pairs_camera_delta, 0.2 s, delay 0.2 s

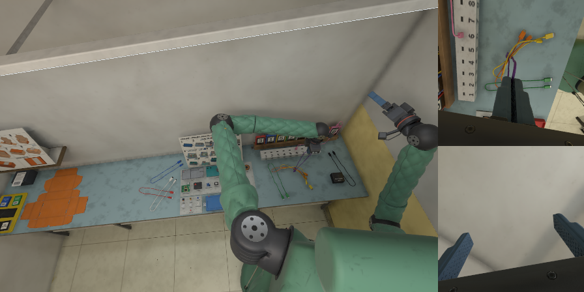R 636 -183 824, -26 -73 63, -81 -19 -55, 110. L 533 30 1226, 11 51 85, -2 86 -51, 3. Base. Camera 1422, -11 -51 -85

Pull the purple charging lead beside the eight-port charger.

R: position x=+0 y=+0 z=+0 | L: position x=-3 y=-1 z=-19 rotation rx=+0.0 ry=-0.1 rz=+0.0 grip=+1 | base forward=+0 left=+0 turn_left=+0.0
